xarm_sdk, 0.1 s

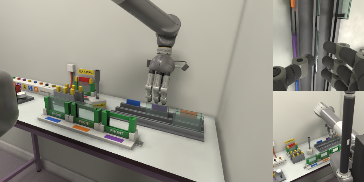R 659 -17 110, -12 -3 -99, -95 -29 12, 13, tips 0 -19 176, 30 17 178, 0 17 178, -30 17 178. Camera 98 -325 328, 76 58 -30, 62 -78 7
arm.set_servo_cartesian([658.8, -17.4, 110.2, 173.0, 0.1, -73.1])
arm.set_gripper_position(71)
arm.move_thumb(0.0, -19.2, 175.8)
arm.move_index(30.3, 16.8, 177.8)
arm.move_middle(0.0, 16.8, 177.8)
arm.move_ring(-30.3, 16.9, 178.2)

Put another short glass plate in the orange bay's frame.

arm.set_servo_cartesian([659.2, -18.3, 102.5, 173.4, 0.0, -73.2])
arm.set_gripper_position(75)
arm.move_thumb(0.0, -19.3, 175.2)
arm.move_index(30.3, 17.3, 177.8)
arm.move_middle(0.0, 17.1, 177.8)
arm.move_ring(-30.3, 17.4, 177.6)
